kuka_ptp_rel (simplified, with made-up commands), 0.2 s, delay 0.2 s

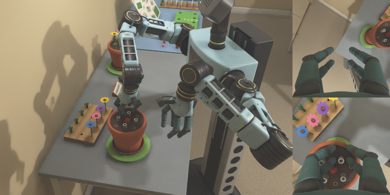R joints 111 13 -108 97 -76 90 69, 424 -42 180, 4 -27 -96, -99 -17 0, 25, tips 18 -21 131, 19 21 131, -19 21 131, -19 -21 131. L joints 98 77 -59 131 -75 109 -33, 361 273 330, 26 -1 -96, 0 -100 0, 35, tips 19 26 131, 19 -26 131, -19 -26 131, -19 26 131. Torso joints 680. Base. Camera 686 914 1038, -27 -73 -63, -94 34 0

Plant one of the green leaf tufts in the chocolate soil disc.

R: PTP_REL {A1 1.76, A2 0.76, A3 1.41, A4 -2.74, A5 -0.42, A6 2.59, A7 -9.38}
R: GRIP(25.6)
L: PTP_REL {A1 -0.01, A2 -0.07, A3 -0.02, A4 -0.05, A5 -0.04, A6 0.01, A7 0.01}
L: GRIP(36.0)
